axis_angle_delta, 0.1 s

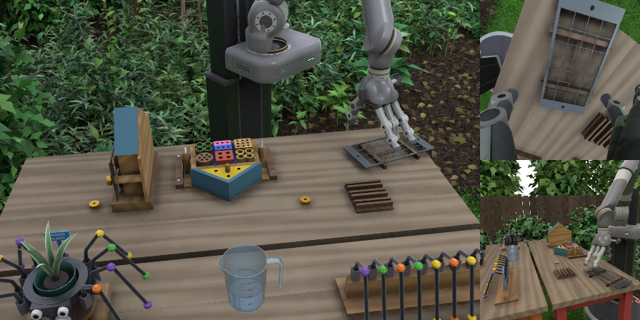R 474 36 85, 2 0 -100, 99 -14 2, 151, tips 0 -88 176, 30 125 157, 0 86 178, -30 123 159. Base. Camera 1219 -1091 863, -64 53 -56, 65 76 -4

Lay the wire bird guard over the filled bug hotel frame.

position: 2.7 3.4 -0.5; rotation: 0.01 -0.07 -1.00 6.0; gripper: 15.1; thumb: 0.0 0.0 0.0; index: 0.0 0.1 0.0; middle: 0.0 0.0 0.0; ring: 0.0 0.2 -0.2
base: 0.0 0.0 0.0
